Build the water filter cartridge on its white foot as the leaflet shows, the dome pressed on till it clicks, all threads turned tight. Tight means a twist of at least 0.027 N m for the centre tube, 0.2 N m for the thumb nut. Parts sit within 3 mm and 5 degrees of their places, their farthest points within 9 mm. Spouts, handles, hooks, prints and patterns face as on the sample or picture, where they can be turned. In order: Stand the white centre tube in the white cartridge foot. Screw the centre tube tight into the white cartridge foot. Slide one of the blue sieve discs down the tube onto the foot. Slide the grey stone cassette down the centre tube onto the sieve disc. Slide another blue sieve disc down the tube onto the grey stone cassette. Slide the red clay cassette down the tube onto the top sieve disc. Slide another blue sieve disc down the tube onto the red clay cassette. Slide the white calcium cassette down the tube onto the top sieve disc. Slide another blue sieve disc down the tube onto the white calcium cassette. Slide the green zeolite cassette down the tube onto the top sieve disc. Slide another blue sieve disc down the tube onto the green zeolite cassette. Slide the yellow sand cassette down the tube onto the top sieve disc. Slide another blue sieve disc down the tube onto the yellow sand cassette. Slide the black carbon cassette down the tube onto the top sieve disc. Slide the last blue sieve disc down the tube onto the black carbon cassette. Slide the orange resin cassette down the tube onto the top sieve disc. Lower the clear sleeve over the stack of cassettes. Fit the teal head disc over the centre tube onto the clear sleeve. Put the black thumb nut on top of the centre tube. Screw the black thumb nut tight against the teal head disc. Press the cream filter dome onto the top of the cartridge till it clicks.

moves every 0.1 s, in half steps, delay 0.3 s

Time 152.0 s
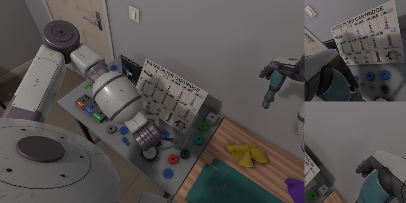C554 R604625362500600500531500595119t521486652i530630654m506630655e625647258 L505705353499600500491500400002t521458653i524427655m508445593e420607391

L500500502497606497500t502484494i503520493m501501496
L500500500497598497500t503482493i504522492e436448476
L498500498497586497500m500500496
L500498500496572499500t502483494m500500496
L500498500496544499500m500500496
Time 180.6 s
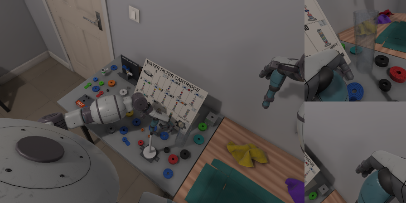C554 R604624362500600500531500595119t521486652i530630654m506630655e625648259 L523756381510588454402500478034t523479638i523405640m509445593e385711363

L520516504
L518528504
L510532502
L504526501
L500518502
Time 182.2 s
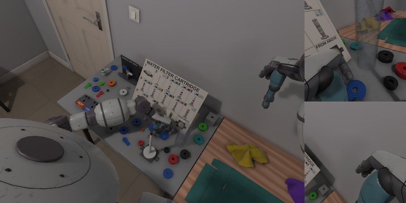C554 R604625362500600500531500595119t521486652i530630654m506630655e625648259 L526764382510588454403500478030t524477634i524408636m509445593e390714362

Lt500499502i500502499m500500497
Lm500501496
Lt500495497i500505499m500501496
Lm500500496
Li501505499m500500496
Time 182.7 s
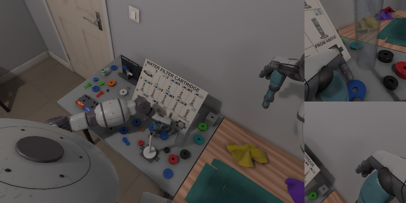C554 R604624362500600500531500595119t521486652i530630654m506630655e625648259 L527765382510588454403500478027t524475635i525410635m509445592e390715361

L500498500m500500496
L500496500m500500496
L500490500m500500496e496492507
L500486500
L500484500m500500497
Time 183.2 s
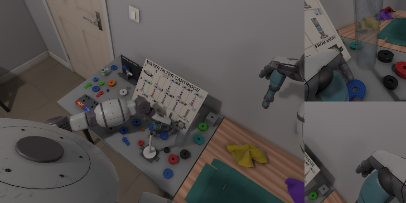C554 R604625362500600500531500595119t521486652i530630654m506630655e625648259 L527765382510588454403500478026t524474634i525411635m509446586e390715361

L500486500
L500490500m500499498
hold
hold
hold
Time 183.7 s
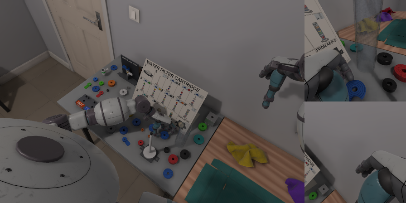C554 R604624362500600500531500595119t521486652i530630654m506630655e625648259 L527762382510588454403500478026t524474634i525410635m509446581e390713363

L498488498
L497474495
L494450490502502500500
L491430484502502500500
L488408479502502500500
L485400476502502500500e476462523
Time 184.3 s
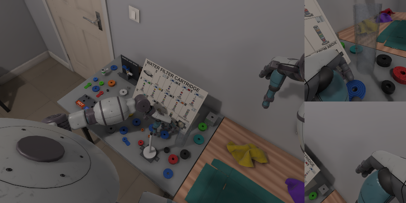C554 R604625362500600500531500595119t521486652i530630654m506630655e625648259 L526758381510588454403500478026t524474633i525410635m509445580e389712363

L483394476502502500500
L481394473502502500500
L479398473
L478398471500502502500
L476398468
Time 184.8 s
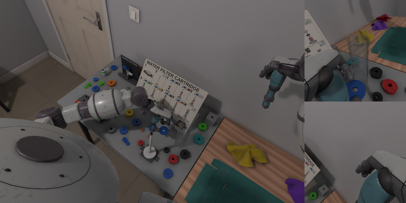C554 R604624362500600500531500595119t521486652i530630654m506630655e625647259 L523735376510590457402500479026t524474633i525410635m509445580e383704368

L473400465
L468404460
L463414453498500500500e472464514
L457446445496498499500
L453480445492498498500
